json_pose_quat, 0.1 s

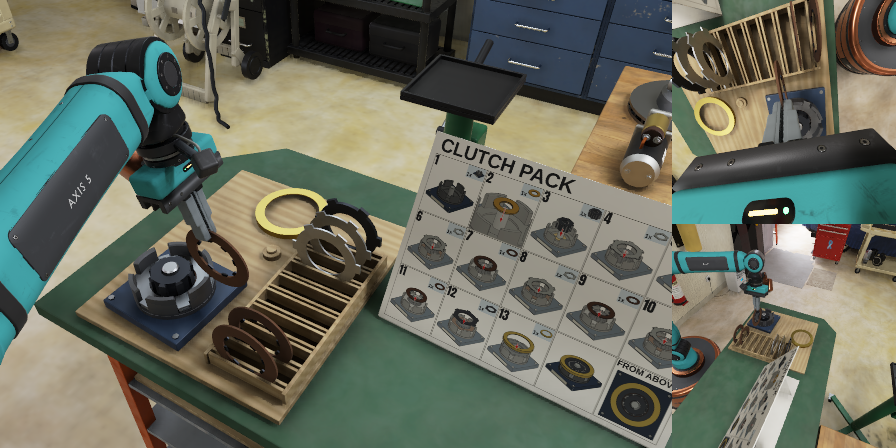R 633 213 1097, 8 -19 -98, -99 -8 -6, 2. Base. Camera 239 -284 1629, 62 44 -65, 57 -82 -1
{"arm": {"position": [0.633, 0.213, 1.097], "rotation": [0.043, 0.729, -0.676, 0.094], "gripper": 0.002}, "base": [0.000, 0.000, 0.000]}

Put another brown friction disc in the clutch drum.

{"arm": {"position": [0.618, 0.239, 1.098], "rotation": [-0.046, 0.721, -0.673, 0.161], "gripper": 0.000}}
